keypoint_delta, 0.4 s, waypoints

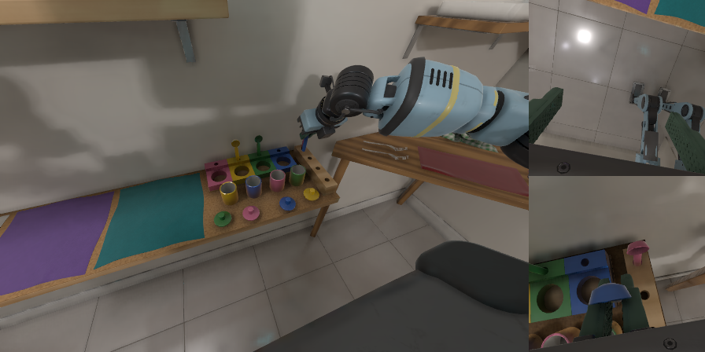R 130 304 475, -20 81 55, 94 0 33, 11. L -401 203 -10, 0 100 0, 94 0 35, 110. Base. Head -20 46. Camera 442, 0 72 70, 100 0 0

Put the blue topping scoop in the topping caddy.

R443502523505500501496500498 L500500500 B500500500
